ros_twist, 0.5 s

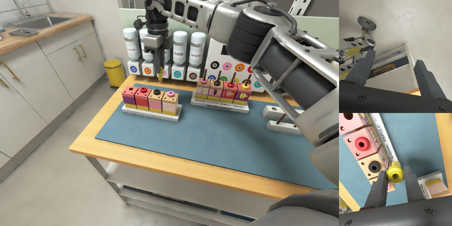R 599 -164 190, 0 0 -100, 74 -67 0, 26. L 201 419 255, 0 0 -100, 95 33 0, 64. Base. Head -20 45. Camera 117 -28 445, 67 -24 -71, -34 -94 0

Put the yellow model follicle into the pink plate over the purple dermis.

right_twist: {linear: {x: 0.001, y: 0.002, z: 0.000}, angular: {x: 0.00, y: 0.00, z: 0.00}}
right_gripper: {position: 0.016}
left_twist: {linear: {x: -0.002, y: 0.001, z: 0.000}, angular: {x: 0.00, y: 0.00, z: 0.00}}
left_gripper: {position: 0.064}
cmd_vel: {linear: {x: 0.000, y: 0.000}, angular: {z: 0.388}}
head: {pan: 0.00, tilt: 0.00}
